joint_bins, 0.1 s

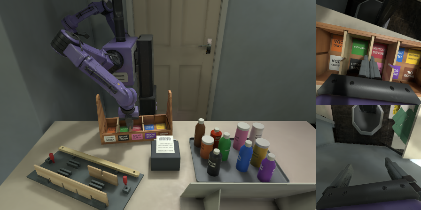R joints 158 4 61 101 3 -87 75, 338 51 294, 0 0 -100, -28 96 0, 94. L joints 143 43 -104 131 72 -64 -44, -60 462 51, 4 -29 -95, -99 -15 0, 5. Torso joints 696. Base. Camera -242 1291 640, 4 -87 -49, -100 -4 -1

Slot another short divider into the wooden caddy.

128 128 128 128 128 128 128 255 128 128 128 128 128 128 128 78 128 128 128 128
